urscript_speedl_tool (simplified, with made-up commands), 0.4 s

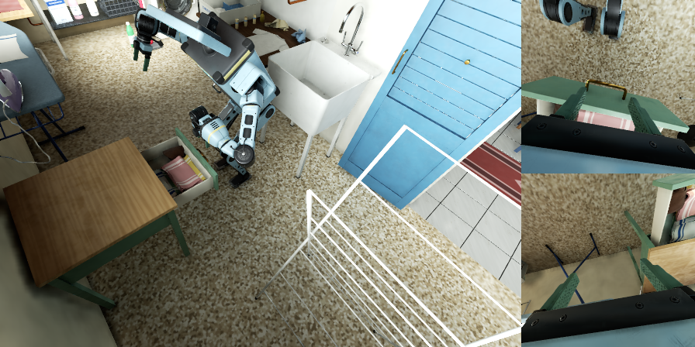R -575 844 1306, -32 91 -26, 63 0 -78, 110. L -212 1076 983, 1 99 10, 63 7 -77, 75. Base. Camera 1806, 8 81 59, 100 -10 0

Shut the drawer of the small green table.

right: speedl(in_tool([0.000, 0.000, 0.000, 0.00, 0.00, 0.00]), a=5)
right: rq_move(0)
left: speedl(in_tool([-0.007, 0.002, 0.041, -0.07, -0.15, 0.01]), a=5)
left: rq_move(81)
set_base([-0.001, 0.001, 0.000])
